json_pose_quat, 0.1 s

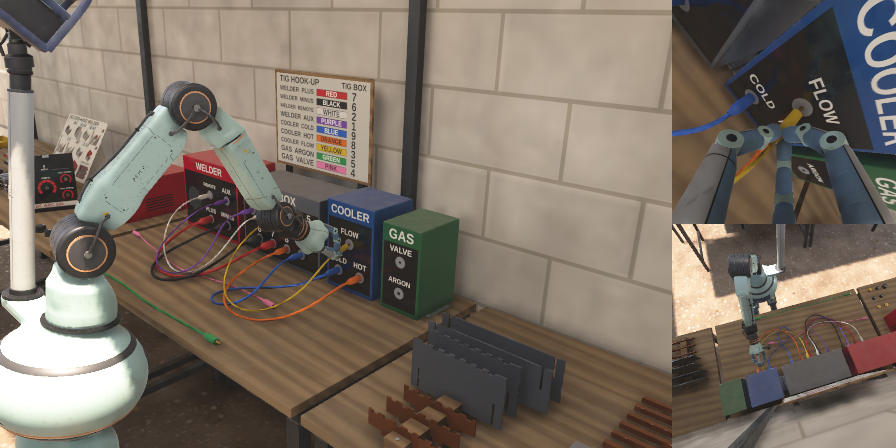R 618 -114 151, 82 -1 -57, 29 -86 43, 5, tips 0 -12 145, 6 4 143, -11 6 146. Base. Camera -507 -1253 782, 66 67 -33, 71 -70 1
{"arm": {"position": [0.618, -0.114, 0.151], "rotation": [0.128, 0.852, 0.237, 0.448], "gripper": 0.005, "thumb": [0.000, -0.012, 0.145], "index": [0.006, 0.004, 0.143], "middle": [-0.011, 0.006, 0.146]}, "base": [0.000, 0.000, 0.000]}

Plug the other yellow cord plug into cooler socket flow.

{"arm": {"position": [0.625, -0.112, 0.159], "rotation": [0.123, 0.878, 0.233, 0.399], "gripper": 0.000, "thumb": [0.000, -0.007, 0.143], "index": [0.007, 0.004, 0.144], "middle": [-0.005, 0.001, 0.143]}}
